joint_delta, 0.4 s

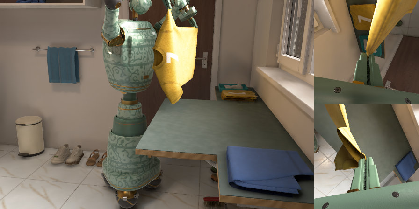R joints 143 39 -84 93 158 -126 13, 431 -171 1399, 41 14 -90, 91 1 42, 2. L joints 149 23 -108 105 156 -133 34, 430 167 1300, 37 47 -80, -91 0 -42, 2. Torso joints 357. Base. Camera 1316 -1625 1289, -53 81 -26, 83 55 1

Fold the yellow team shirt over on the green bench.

R500501500501500500499498 L501499500499501500501498 B491417540
